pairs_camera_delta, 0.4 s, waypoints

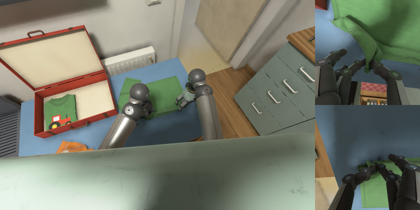R 179 -8 830, 2 50 87, -93 32 -16, 0, tips 0 11 137, 23 57 147, 0 21 152, -23 58 146. L -69 58 754, 0 45 89, 90 -39 19, 1, tips 0 12 144, 23 -57 147, 0 -6 148, -23 -57 147. Base. Head -5 64. Camera 800, 0 -44 -90

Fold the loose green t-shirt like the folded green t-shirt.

R: position x=+9 y=+20 z=-6 rotation rx=+1.9 ry=-0.7 rz=+0.4 thumb thumb_x=+0 thumb_y=+13 thumb_z=-11 index index_x=+0 index_y=+0 index_z=+0 middle middle_x=+0 middle_y=-38 middle_z=-17 ring ring_x=+0 ring_y=+0 ring_z=+0 | L: position x=+15 y=+37 z=-9 rotation rx=+0.1 ry=-4.1 rz=-8.3 thumb thumb_x=+0 thumb_y=-10 thumb_z=-4 index index_x=+0 index_y=+0 index_z=+0 middle middle_x=+0 middle_y=+11 middle_z=-5 ring ring_x=+0 ring_y=+0 ring_z=+0 | base forward=+0 left=+0 turn_left=+0.0
